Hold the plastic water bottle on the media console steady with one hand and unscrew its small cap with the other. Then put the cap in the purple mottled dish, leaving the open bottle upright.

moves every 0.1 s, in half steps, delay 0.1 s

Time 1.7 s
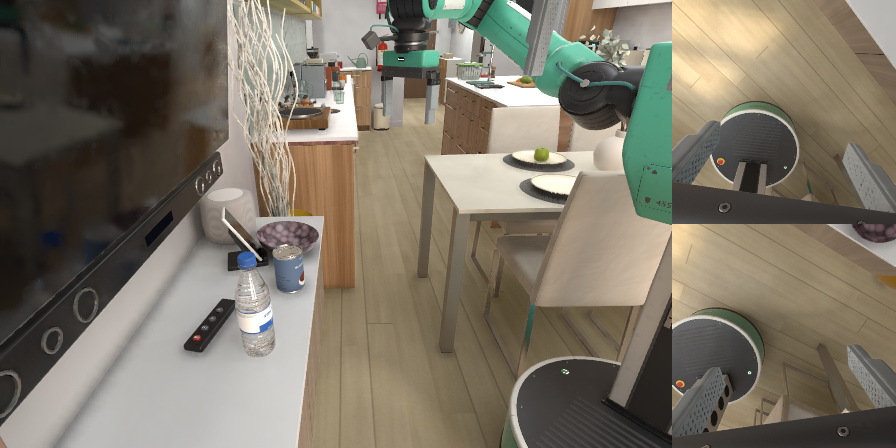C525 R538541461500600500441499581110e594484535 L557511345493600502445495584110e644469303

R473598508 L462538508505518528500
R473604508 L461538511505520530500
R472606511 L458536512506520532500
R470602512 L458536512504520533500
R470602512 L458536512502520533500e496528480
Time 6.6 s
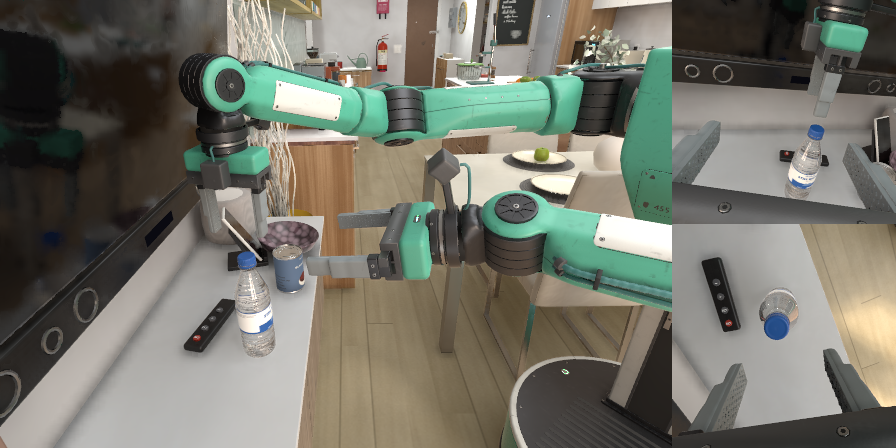C525 R460567391500600501596500472069e531535446 L496559362406517530531500595110e625545294

R504496500e502514484 L503530501e497532503
Re502514482 L502532499e497534503
Re501514480 L502534499e497538503
Re503514481 L504538500e499540503
Re503512481 L504540500e497544503
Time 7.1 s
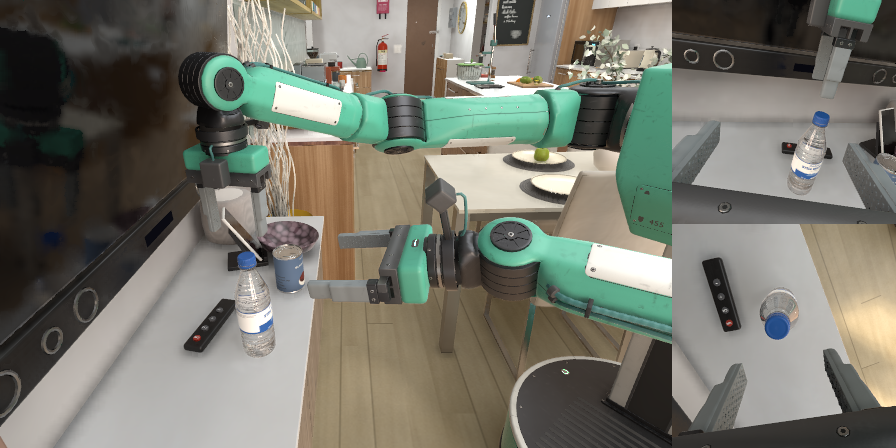C525 R460566391500600500596500472069e531538444 L495567362406517530531500595110e625554294

Re505512479 L503540501e497544503
R504496500e505514479 L502542499e497546503
Re505512479 L504542499e499544503
Re505510479 L504536499e497540503
Re506508478 L504532500e497534503
